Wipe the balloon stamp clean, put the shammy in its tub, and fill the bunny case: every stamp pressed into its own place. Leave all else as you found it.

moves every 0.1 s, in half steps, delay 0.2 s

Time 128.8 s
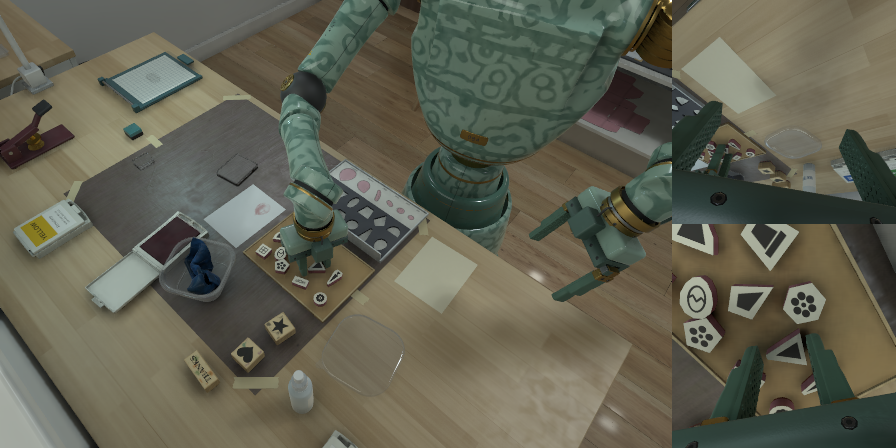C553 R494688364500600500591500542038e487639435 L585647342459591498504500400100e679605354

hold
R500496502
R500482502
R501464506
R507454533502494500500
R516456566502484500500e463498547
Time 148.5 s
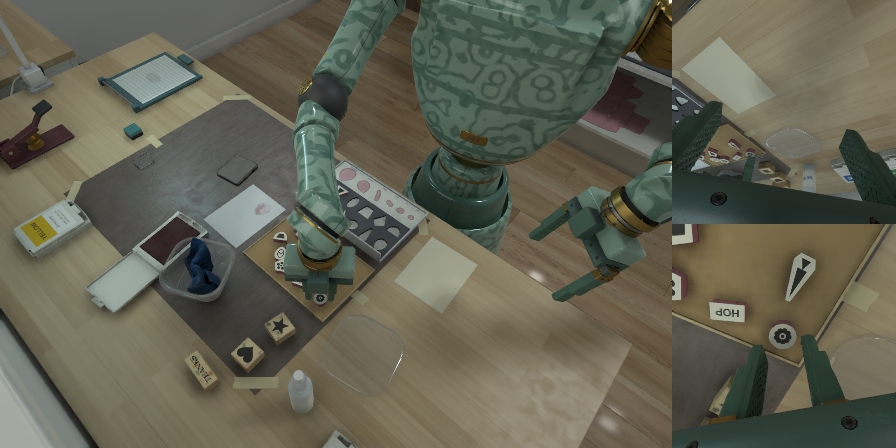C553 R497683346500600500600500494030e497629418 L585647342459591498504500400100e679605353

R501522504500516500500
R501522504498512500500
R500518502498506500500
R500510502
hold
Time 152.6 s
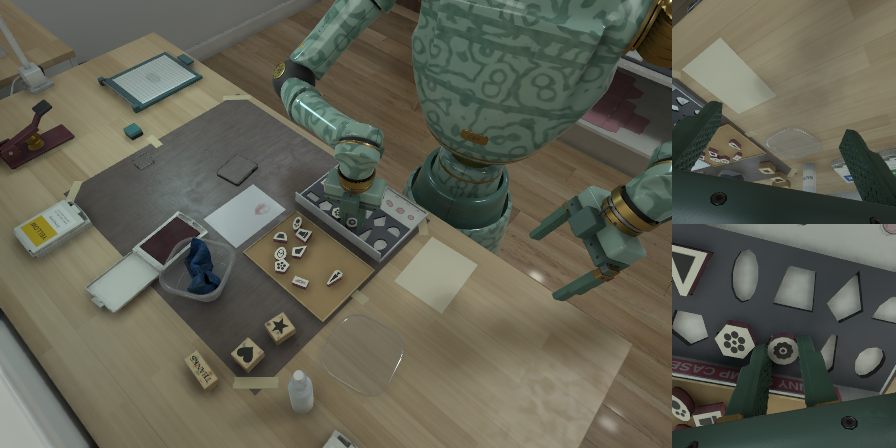C553 R512688391500600499596500472024e480645455 L585647342459591498504500400100e679605354

R500498502
hold
hold
hold
R500498500500500500510
R500498500500500500504
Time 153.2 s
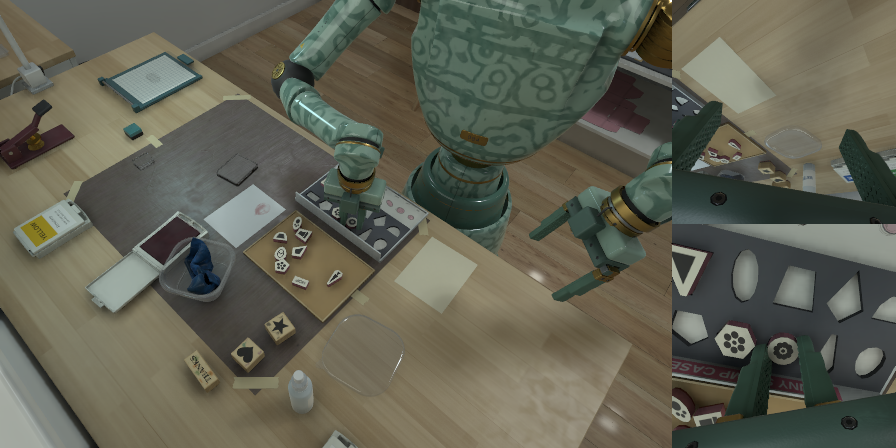C553 R512688391500600500596500472023e480645455 L585647342459591498504500400100e679605354

hold
R500498500
R500494500
R500482502
R500466502e490484490
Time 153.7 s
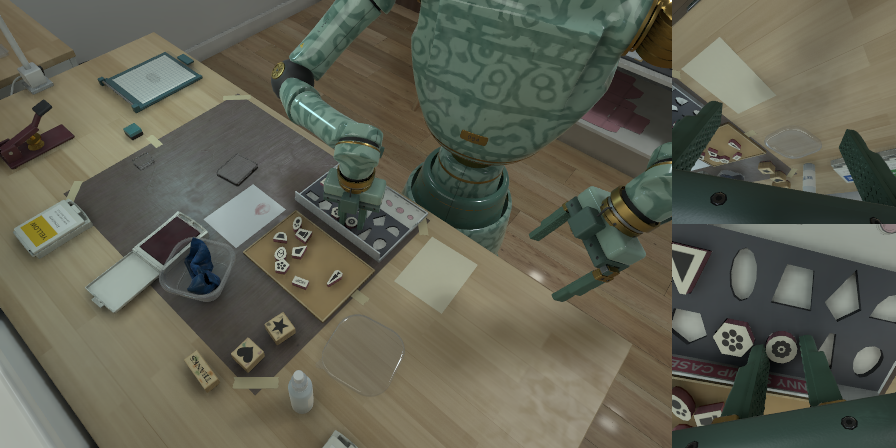C553 R512688391500600500596500472027e480645454 L585647342459591498504500400100e679605354

R498442498e480468482
R488428492500496500500e470454476
R457448468500484500500e483466477
R423478445502474500500e501488477
R406494432502470500500e515500472
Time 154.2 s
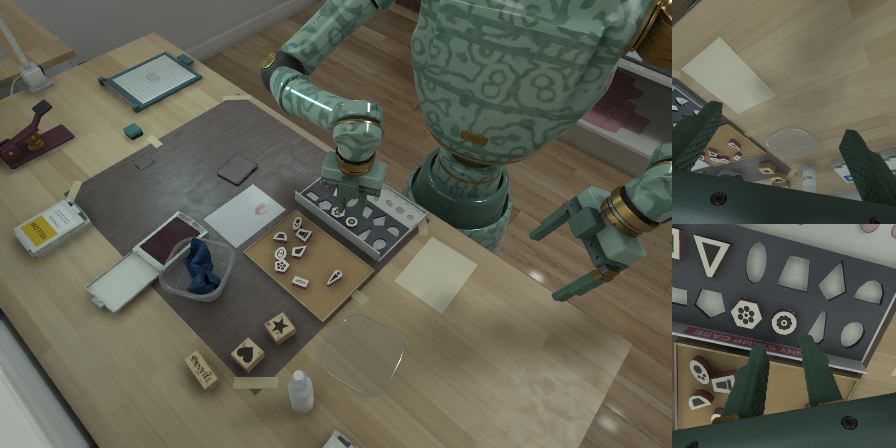C553 R510675389500600499597500475027e475638451 L585647342459591498504500400100e679605354

R404500430500468500500e519502465
R404500430498468502500e524500456
R409502435498470502500e527496452
R433520453498478502500
R462538473498486502500
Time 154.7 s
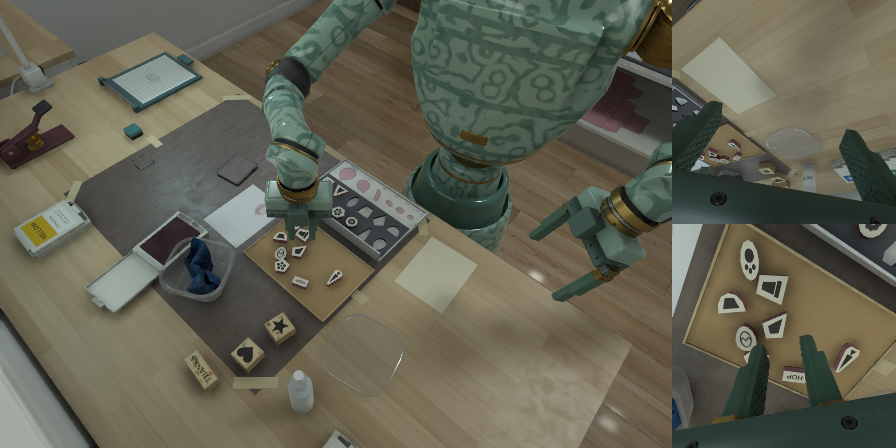C553 R485674371501600501600499502027e479636442 L585647342459591498504500400100e679605353

R483542489
R495536497
R500522500
hold
hold
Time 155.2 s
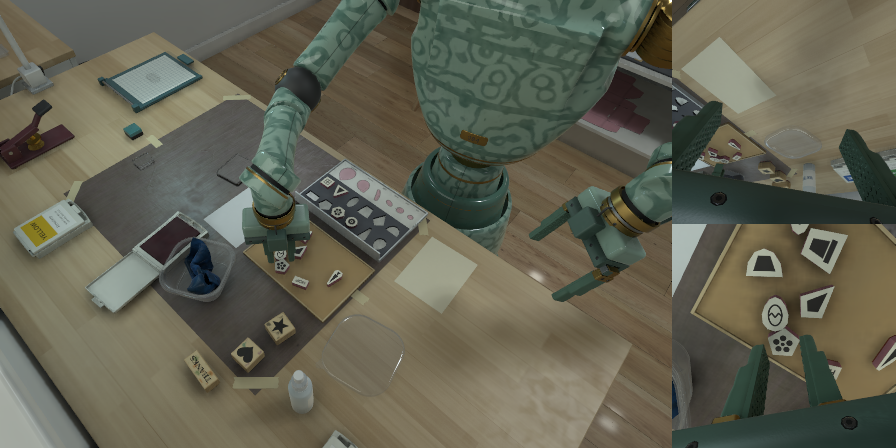C553 R478682366500600501599500511027e484638436 L585647342459591498504500400100e679605353

hold
R500512500500500500508
R500524500
R500524500
R500518500
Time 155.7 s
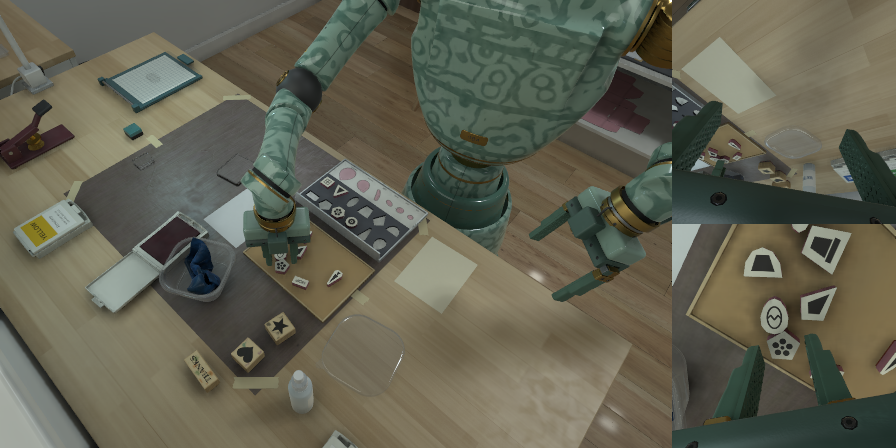C553 R478685366500600501599500511035e485638436 L585647342459591498504500400100e679605353

R500510500
hold
hold
R500498502498500500483
hold
hold
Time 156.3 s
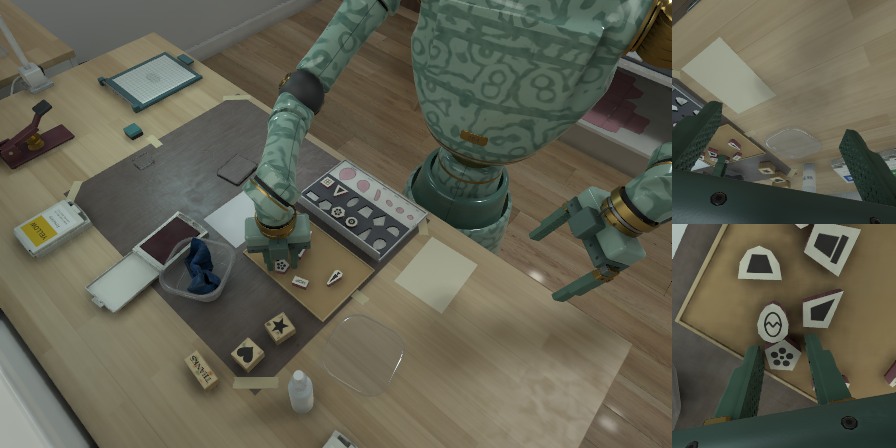C553 R478688366500600500599500511035e486640436 L585647342459591498504500400100e679605353

R500500500
R500498500
R500484502
R503466505
R513454524500498500500
R526452548502496500500
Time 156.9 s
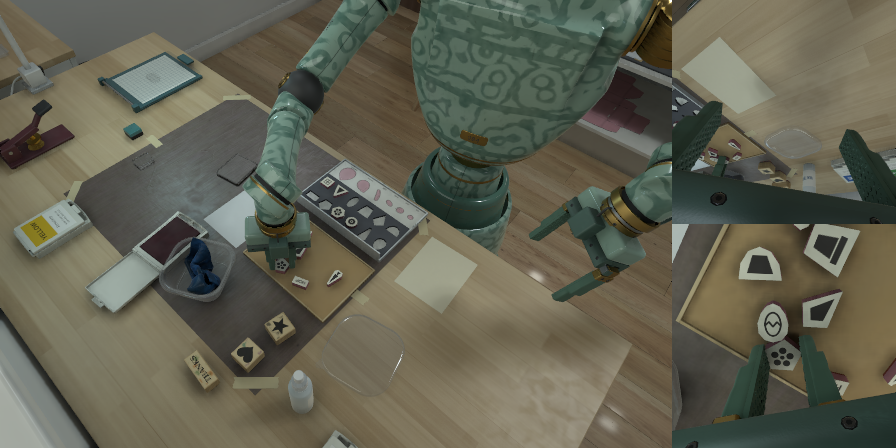C553 R478687366500600500599500511027e485640437 L585647342459591498504500400100e679605353

R541470579502496500500
R554492601502494498500
R558502610502492498500e470512592
R558504612504492497500e476506589
R557508605504492497500e480502582
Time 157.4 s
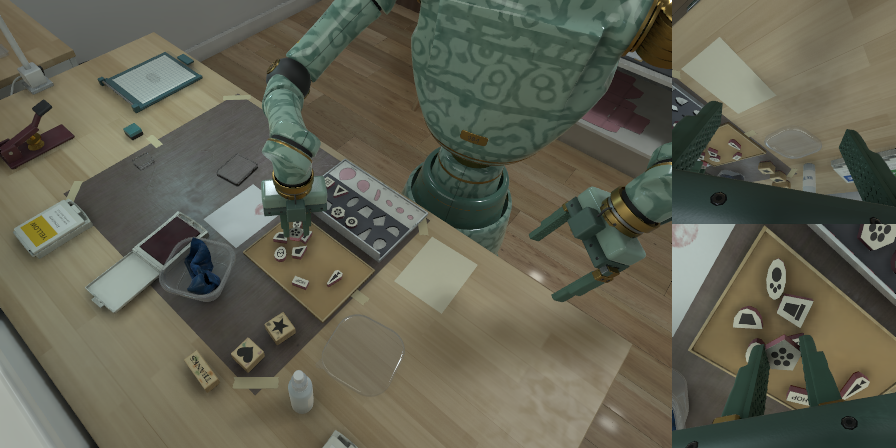C553 R486678381499600499599501515027e477640451 L585647342459591498504500400100e679605353

R550514592504494497500e488504570
R530526557
R511532522502498500500
R503522504
hold
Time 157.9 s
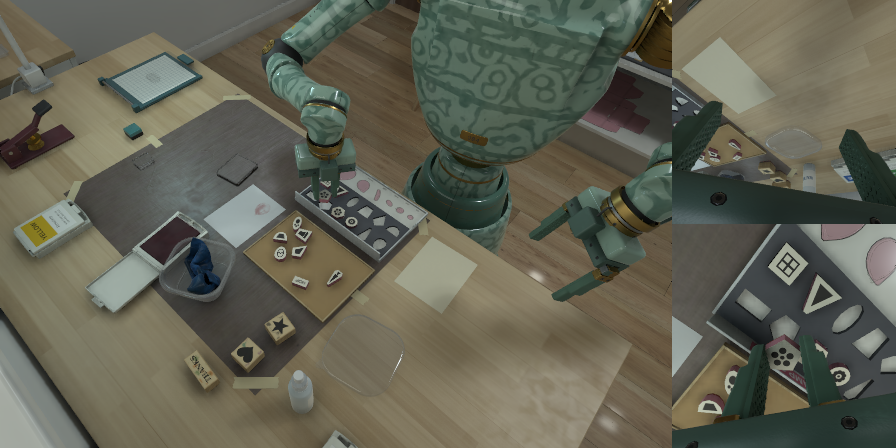C553 R498681405500600500598500520027e474643471 L585647342459591498504500400100e679605353

hold
hold
R498510502500502500500
R499520504
R499522504500502500500
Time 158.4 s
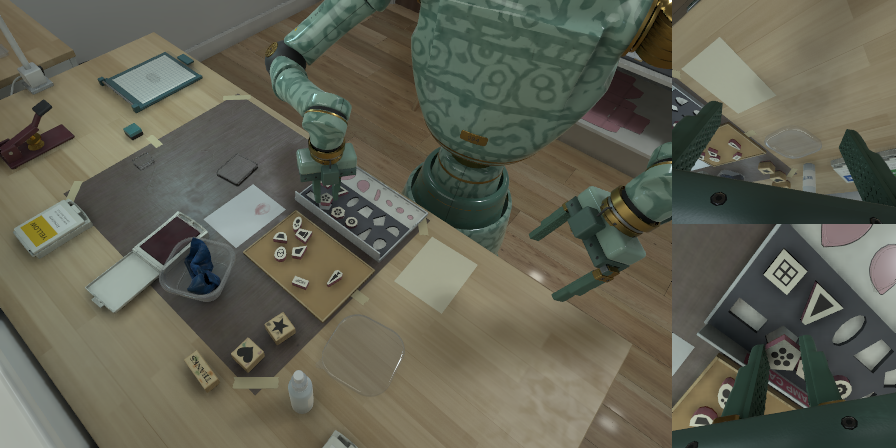C553 R499684406500600500598500521027e475644472 L585647342459591498504500400100e679605353

R498518500
R500518500
R502516500
R502518500
hold
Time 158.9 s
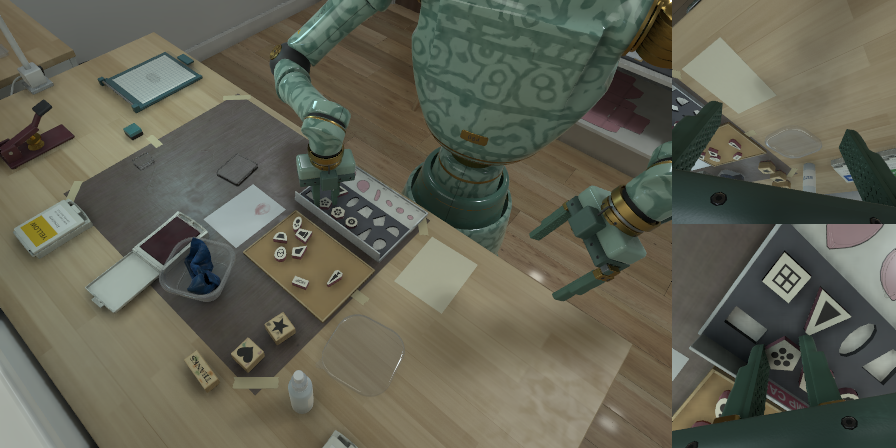C553 R498688406500600500598500519027e477647473 L585647342459591498504500400100e679605353

R502508502
R500500502
Re504504501
hold
hold
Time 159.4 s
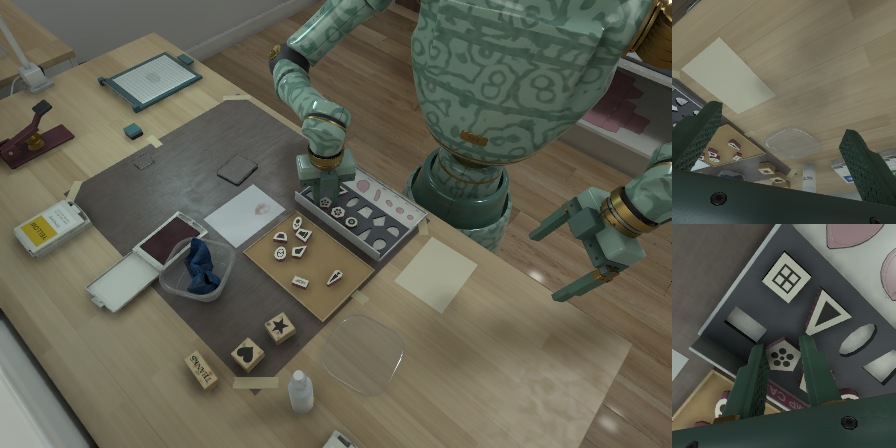C553 R498688406500600500598500519027e477647473 L585647342459591498504500400100e679605353

hold
R502500500500500500510
R502500500500500500504
hold
R500496502
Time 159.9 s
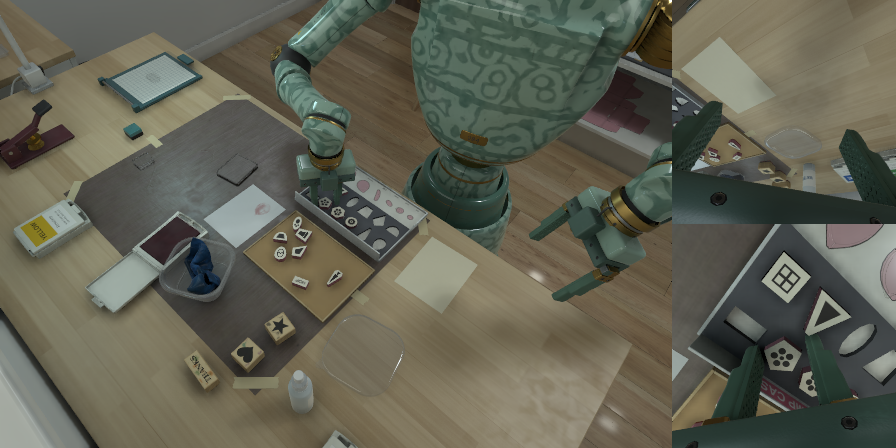C553 R498688406500600500598500519036e478647473 L585647342459591498504500400100e679605353

R500492502
R500478500
R498460498
R492434493500504500500
R482420483500512500500
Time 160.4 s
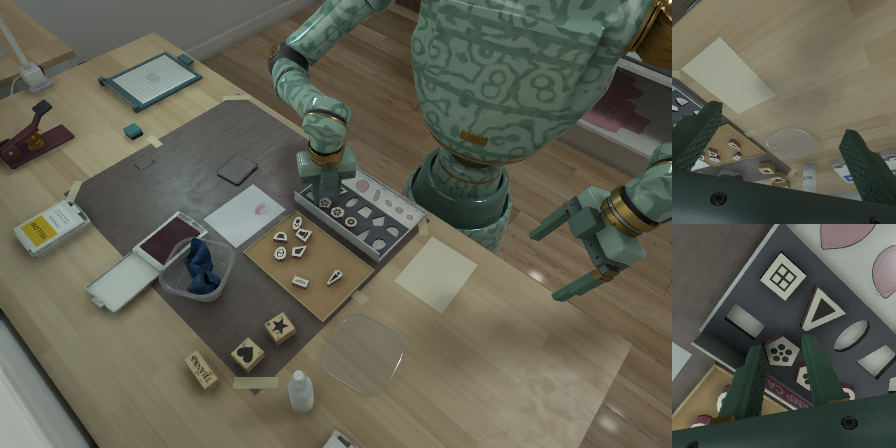C553 R498683406500600500598500519031e475644472 L585647342459591498504500400100e679605353

R452440457500526500500e475458458
R431476433500538498500e498484451
R438518437500536498500e517512462
R458548458500524500500e530532477
R480556482500512500500
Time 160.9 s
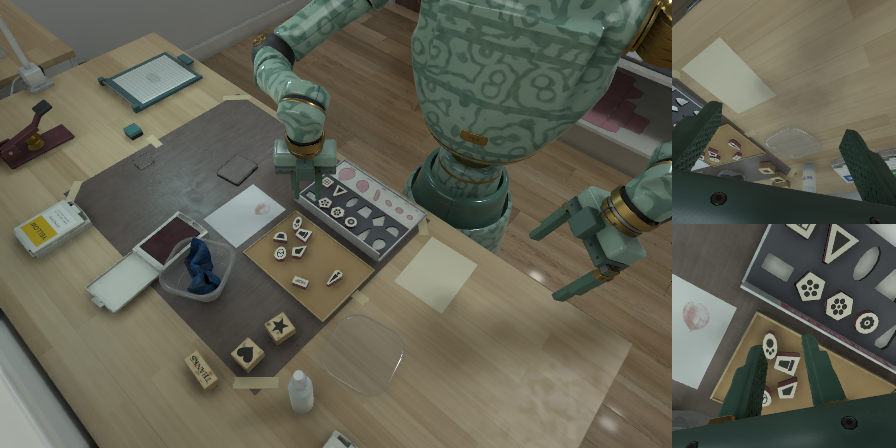C553 R487672395500600500600500498031e470636463 L585647342459591498504500400100e679605353

R493546495
R498526500498500502500
hold
hold
hold
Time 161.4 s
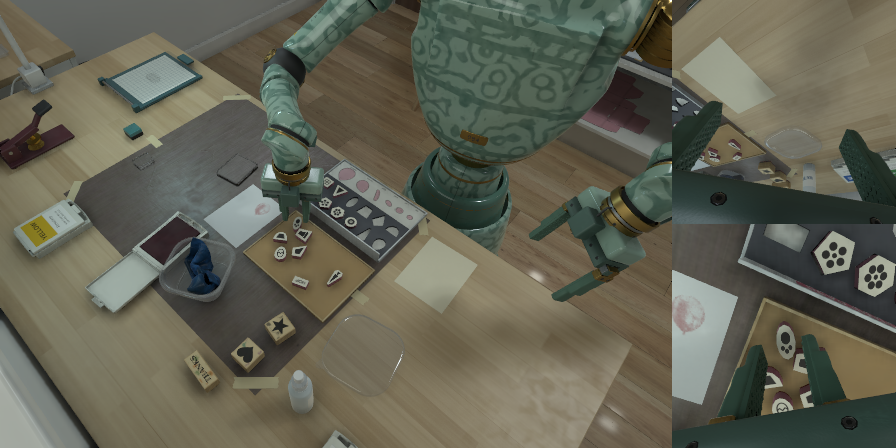C553 R483683391500600500600500490031e475642461 L585647342459591498504500400100e679605354

R502510500500500500494
R502520500500498500500
R502522500
R500520500
hold
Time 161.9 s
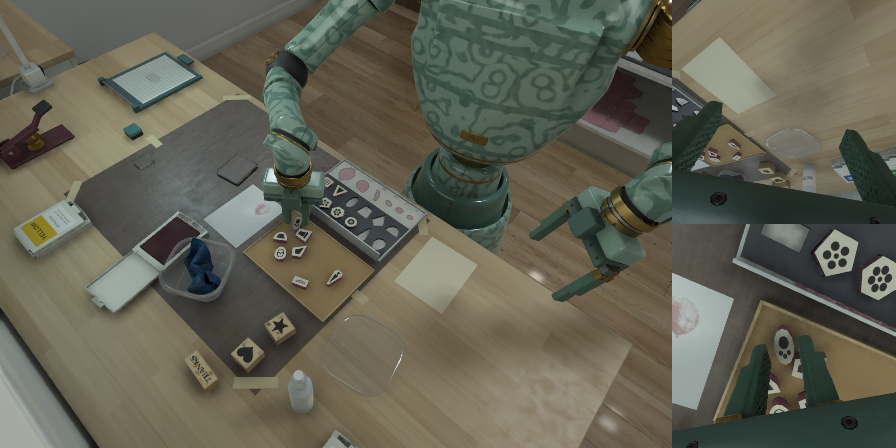C553 R484686391500600500600500491025e476643461 L585647342459591498504500400100e679605354

hold
hold
R500500500500500500484
hold
hold
hold
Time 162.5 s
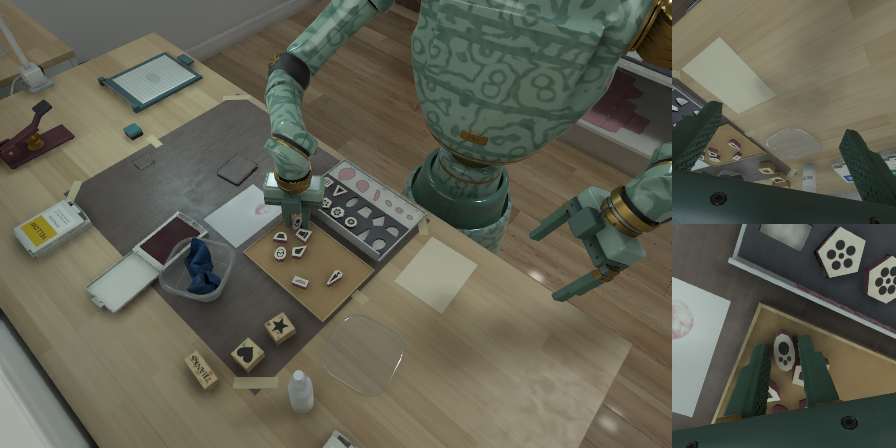C553 R484688391500600500600500491016e478645461 L585647342459591498504500400100e679605354

R500490502
R500474502
R516460509500508500500
R542454524500520500500
R570462541500534500500e479482517
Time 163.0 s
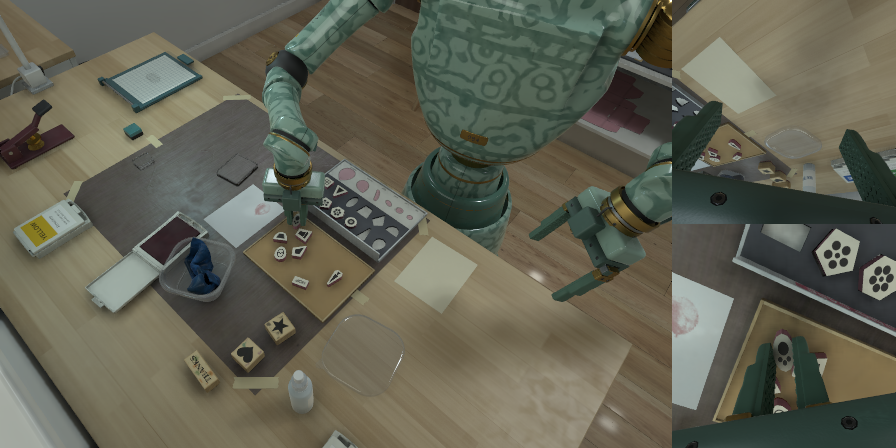C553 R484684391500600500600500490016e476644461 L585647342459591498504500400100e679605354

R593482554500546498500e488490519
R602500558502552498500e493496516
R600508557502550498500e500502508
R577518545502538498500
R542530524502520498500
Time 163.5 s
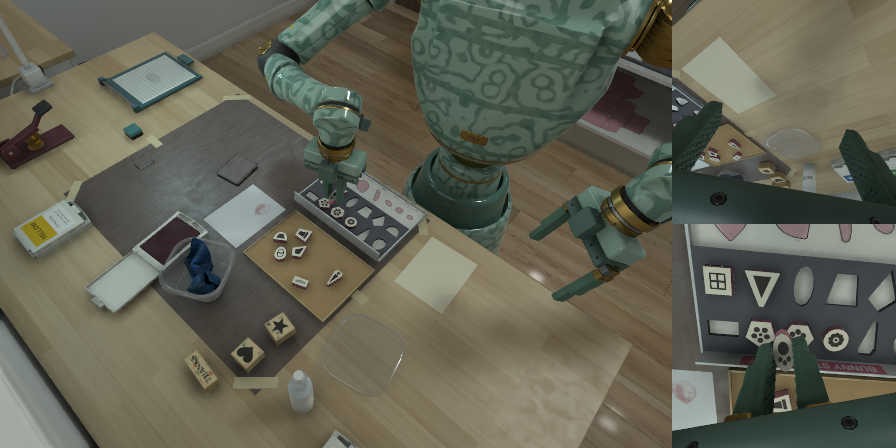C553 R505678403499600499589501455016e472639465 L585647342459591498504500400100e679605354

R516528509502508498500
hold
hold
hold
R500510498
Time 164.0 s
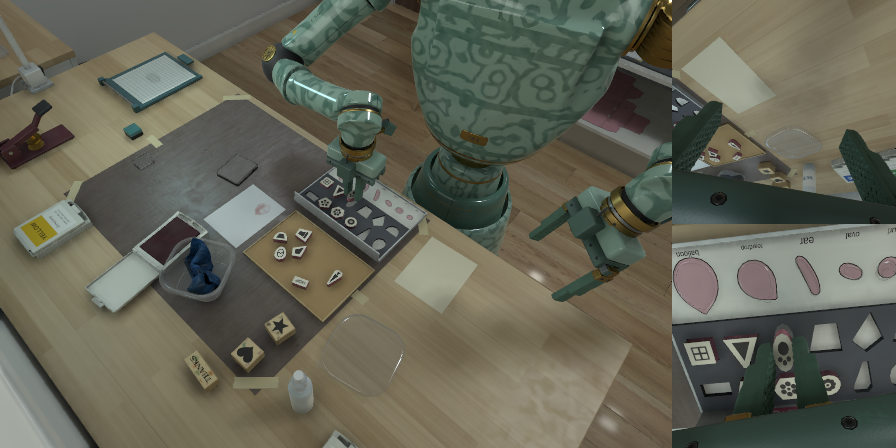C553 R513683408500600500582500443016e474642466 L585647342459591498504500400100e679605353

R498522498
R498522498
R500518500
R500516500498500500500
R500520502e515516511
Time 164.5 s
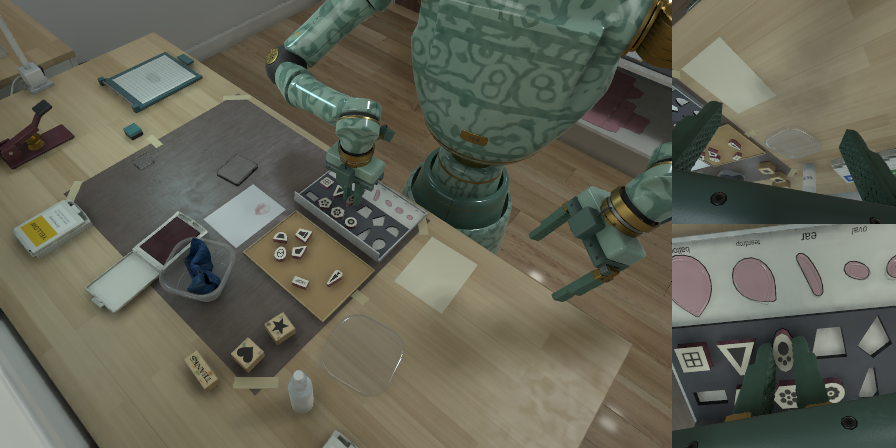C553 R513687407500600500582500443016e476644467 L585647342459591498504500400100e679605354

hold
hold
R500508502
R500500502
R500498502
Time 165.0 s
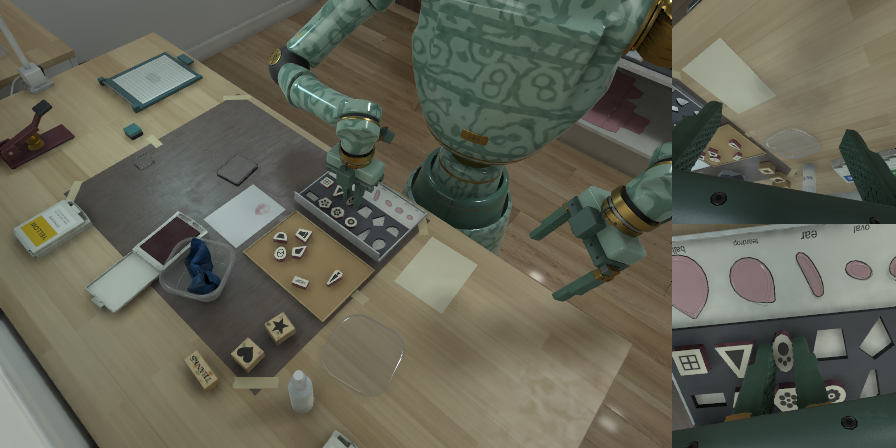C553 R513688407499600500582500442016e477646468 L585647342459591498504500400100e679605354

hold
hold
hold
R500498500500500500510
R500498500500500500504
hold
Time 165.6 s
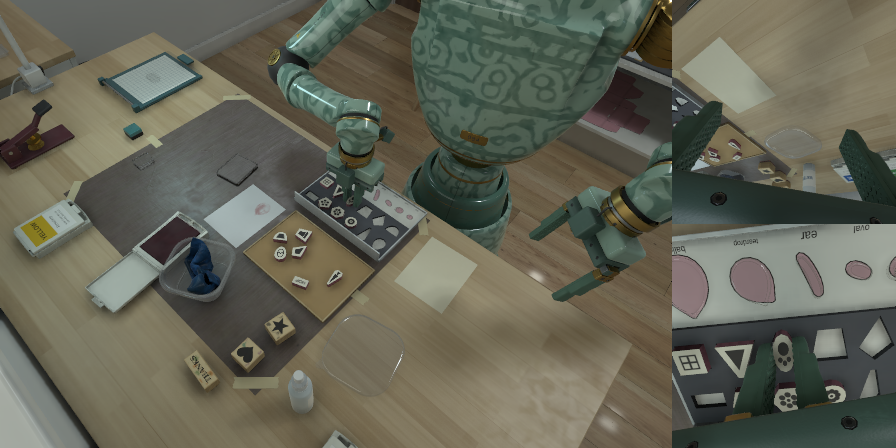C553 R513688407500600500582500443016e477646468 L585647342459591498504500400100e679605354

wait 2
R502498500
R502492500
R500480500
R493470497
R470468474500504500500
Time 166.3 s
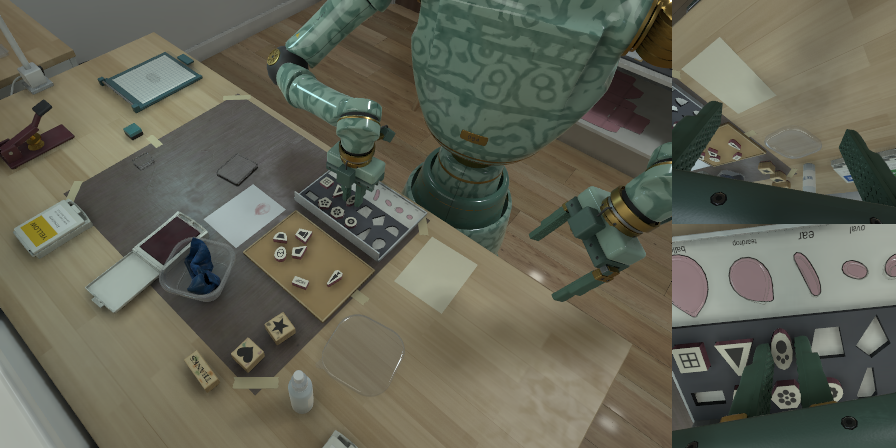C553 R513687407500600500582500443020e476645468 L585647342459591498504500400100e679605354

R446472448500508500500e490482470
R428482429500510498500e498490464
R418492421500512500500e505494458
R413496418500512500500e512494450
R415498418498512500500e515494446
